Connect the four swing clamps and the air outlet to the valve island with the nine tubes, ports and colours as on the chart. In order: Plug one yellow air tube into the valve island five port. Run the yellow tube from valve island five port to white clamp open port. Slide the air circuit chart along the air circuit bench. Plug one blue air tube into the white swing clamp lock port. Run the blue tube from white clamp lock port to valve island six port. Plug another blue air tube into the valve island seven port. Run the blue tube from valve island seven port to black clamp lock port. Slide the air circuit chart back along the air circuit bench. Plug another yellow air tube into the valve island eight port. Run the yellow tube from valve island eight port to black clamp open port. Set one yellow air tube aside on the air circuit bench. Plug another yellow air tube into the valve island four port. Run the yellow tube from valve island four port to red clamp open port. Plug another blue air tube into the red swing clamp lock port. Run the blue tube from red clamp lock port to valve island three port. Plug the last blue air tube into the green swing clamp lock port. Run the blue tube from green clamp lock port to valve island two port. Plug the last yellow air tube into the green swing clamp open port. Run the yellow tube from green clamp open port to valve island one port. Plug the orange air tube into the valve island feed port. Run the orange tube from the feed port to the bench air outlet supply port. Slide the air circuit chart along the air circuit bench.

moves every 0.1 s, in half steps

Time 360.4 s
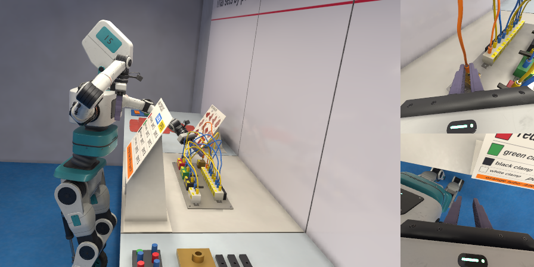C514 R412600661495600499523500403032e399563595 L524666757571551451444500417013e423617841

L502510498
L500510500
L500510500
L500512500
L500514500
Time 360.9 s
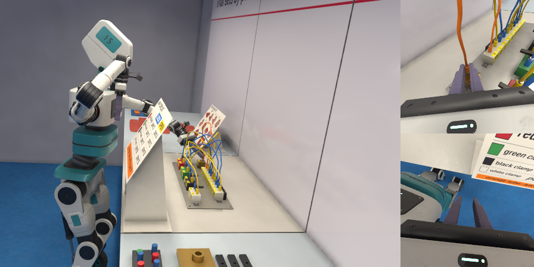C514 R412600661495600499523500403032e399563595 L524667757571550451444500417013e423619841

hold
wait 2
L498508500
L498504502
L496502502
L496504502
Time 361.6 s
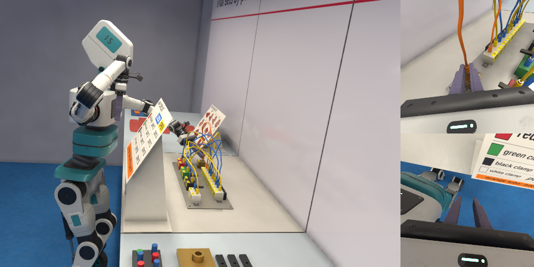C514 R412600661495600499523500403032e399563595 L524667757571550451444500417013e423618841

L498508502
L500510500
hold
hold
hold
L500516502
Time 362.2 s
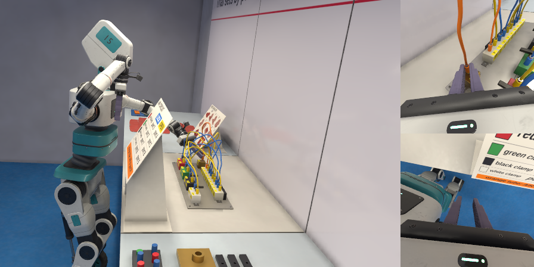C514 R412600661495600499523500403032e399563595 L524668757571550451444500417013e422619841

L500528500
L502534500e504510494
L502540500e506510494
L502540502e504510494
Le502508496
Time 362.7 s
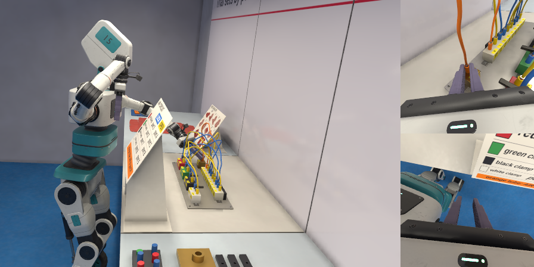C514 R412600661496600499523500403032e399563595 L524670757572548450443500418013e422621841

L500526502
L500520502
hold
hold
L500508502
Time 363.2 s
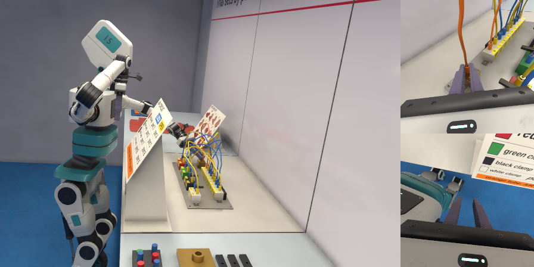C514 R412600661496600499523500403032e399563595 L524670757572549451443500418013e422621840

L500500502
L500498502
L500498502502500500510
L500496502500500500508
hold
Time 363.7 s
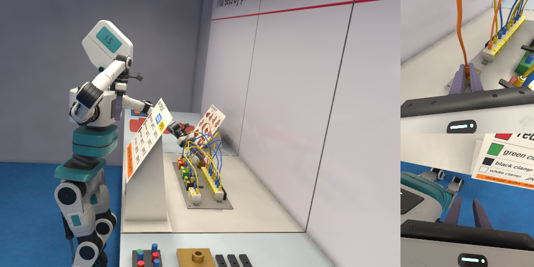C514 R412600661495600499523500403032e399563595 L524670757571551451443500418018e422620841

hold
L498496500
L487482509
L473464518
L458452529502500502500
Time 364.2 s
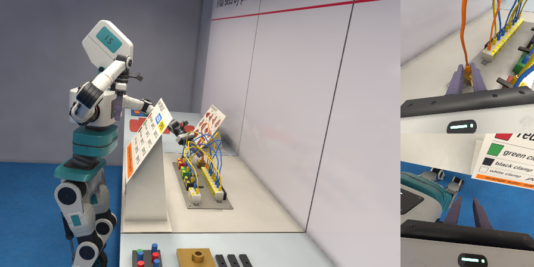C514 R412600661495600499523500403032e399563595 L521666759571551451444500417021e420617843

L448450535504500504500e456448537
L437448544507500510500
L427444553509500515506
L425440555513500521500
L429438552518500525511
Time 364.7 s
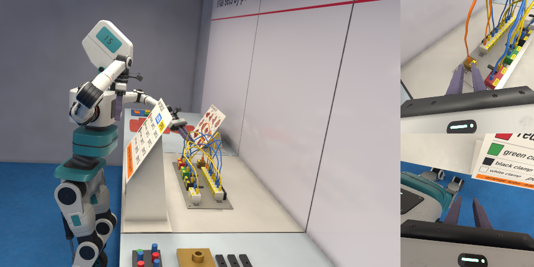C514 R412600661495600499523500403032e399563595 L506652771567559455444500417021e404603853

L433434550520502529500
L439428552520502531500
L453420555520500531500
L465416554520500531500
L465426552520500533500
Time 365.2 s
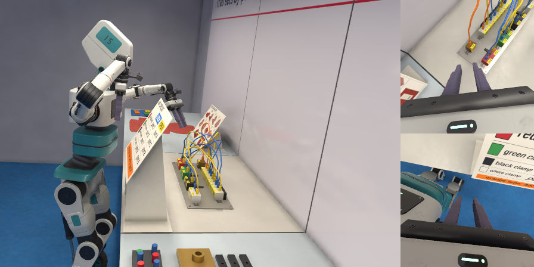C514 R412600661495600499523500403032e399563595 L489630787547583470444501417032e403597854

L459440549520500533500
L460456541518502527500
L468470532513500521500
L481484517509500513500
L494494506
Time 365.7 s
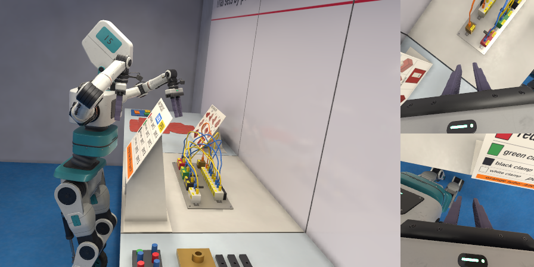C514 R412600661495600499523500403032e399563595 L481620797528594481444500417032e411593850

hold
hold
hold
B493500495
B481500488
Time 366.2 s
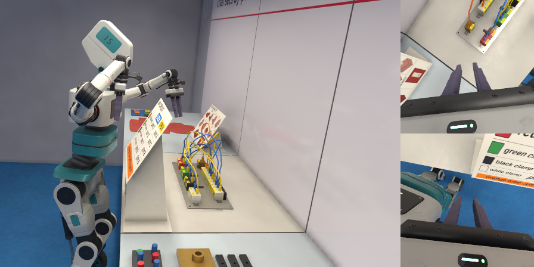C514 R411601660495600499522500402032e397563595 L480620796526595482443500418032e411593850

B467501479
L494496498 B455501471
B446501465
B441502462
B439503460
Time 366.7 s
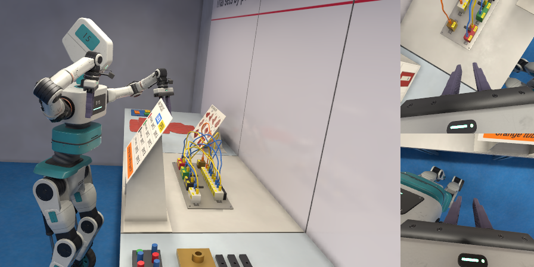C514 R375600658495600500510500400032e358563595 L461619784524595479434500425032e401593847

B439502460
R500500500 L500500500 B442502463
B449502467
B459501473
B471500481
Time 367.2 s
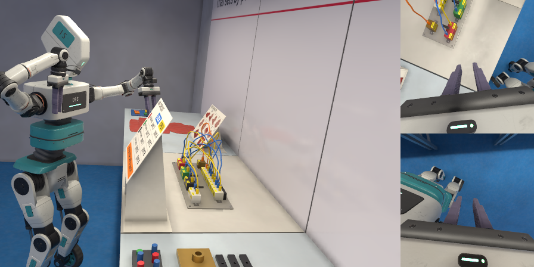C514 R340600661496600500497500400032e312563600 L440619775522595476425500434032e388593845

B484500489
L503502501
R504500501
hold
L500500500
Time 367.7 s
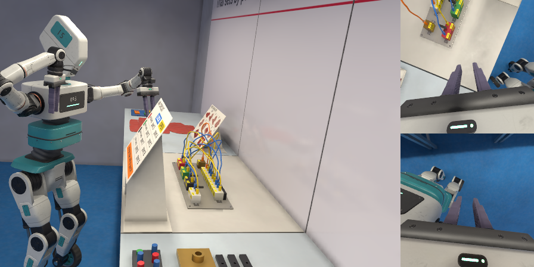C514 R337600662495600500496500400032e306563602 L439619775521595475424500435032e386593845

R498500501
hold
hold
hold
hold
R500504500 L500504500
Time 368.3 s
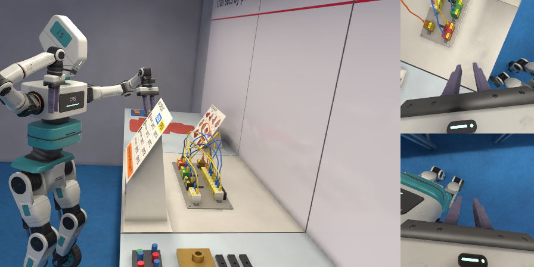C514 R337600662495600500496500400032e306563602 L439619775521595475424500435032e386593845

R500514500e500514500 L500514500e500514500
R500530500e500530500 L500530500e500532500
R500544500e500542500 L500544500e498542501
R500552500e499548498 L500552500e497544503
R500550500e499546498 L500550500e499546503
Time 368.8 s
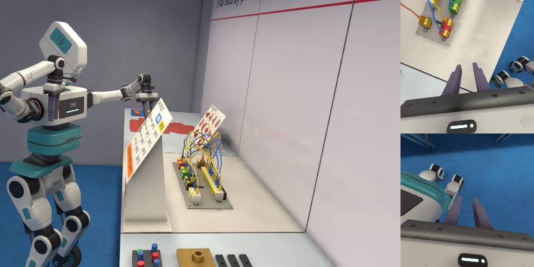C514 R337611662495600500496500400032e306572601 L439630775521595475424500435032e386601845

R500540500e500540500 L500542500e500542500
R500538500e500538500 L500538500e500538500
R500536500e500538500 L500536500e500536500
R500538500e500538500 L500538500e500538500
R500532500e501536502 L500532500e501538497
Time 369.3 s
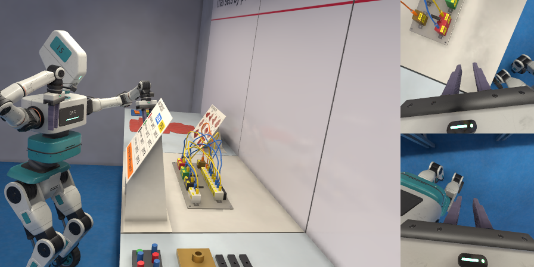C514 R337622662495600500496500400032e306583601 L439641775521595475424500435032e386612845

R500518500e501526504 L500518500e505528496
hold
R500500500
hold
hold
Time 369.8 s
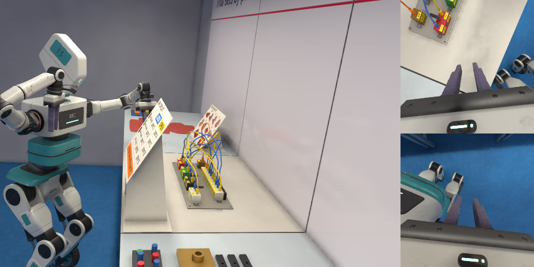C514 R337623662495600500496500400032e306586602 L439642775521595475424500435032e386615845

R504502499499500498500 L502504506
R526510491499498490500 L511510526503502503500
R554516484500496481510 L525520548508506506500
R576518476501494472500 L537540559514510510500
R590518471499494466516 L544554559518510515500
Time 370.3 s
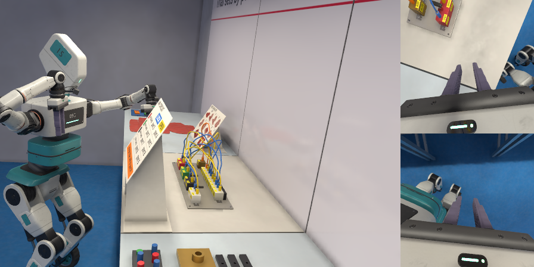C514 R350626658511599500499501400040e306589600 L445648785514597481421500439032e386616845

R593518468498494465500 L539548552517510513500
R593516468500494464508e478534484 L529536541514508510500
R591516471502494463500e474536486 L516518522508504506500
R594518472502492463500e476538487 L506506506
R595522474500492464500e476538487
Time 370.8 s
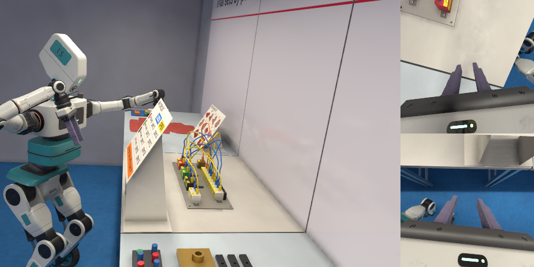C514 R375631650542591503506501400056e302599596 L450655792507599489418499443032e390617841

R595524476502494463500
R594526478502494463500
R595528480502492463500 L500500500
R593534481504492463500
R589542482504492463500
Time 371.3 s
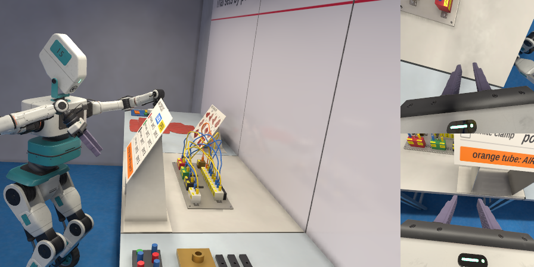C514 R400640644568573509512500401056e298609594 L450655792507599489418500443032e390617841

R580548485505492466500
R569550487506494468500
R561554486505496471500
R553558488504494473500
R542556492503494478500
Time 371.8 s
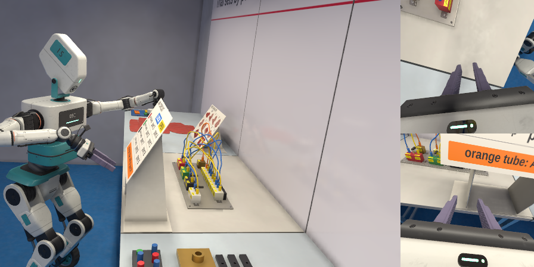C514 R418654640584552516519500402056e295618593 L450655792507599489418500443032e390617841

R530546494505498484500
R516526497503498490500
hold
hold
hold
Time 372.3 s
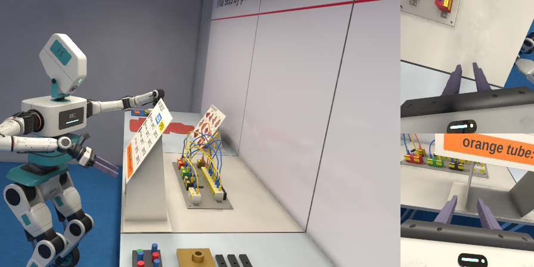C514 R421659639586547517520500402056e296621593 L450655792507599489418500443032e390617841

R525514506e529498498
R551528512e560504503
R566534513e572510505
R566536513e571518509
R566536513e570522514
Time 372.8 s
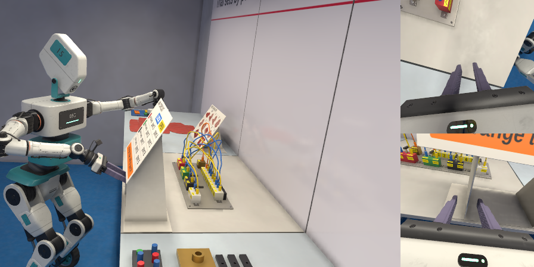C514 R435667643586547518520500402056e310623594 L450655792507599489418500443032e390617841

R566536513e567518515
R561534511
R552526510
R529514505
R509504501
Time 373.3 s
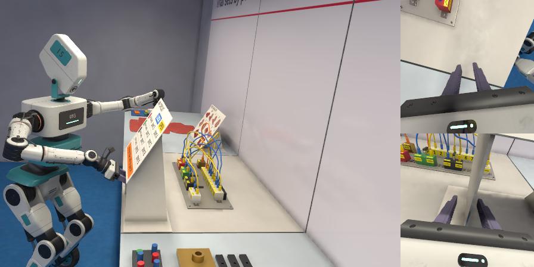C514 R448674645586547517520500402056e324628598 L450655792507599489418500443032e390618841

R500500500
R500500500500500500460
R500502500500500500460
R500500500500500500460
hold
R500500500500500500463
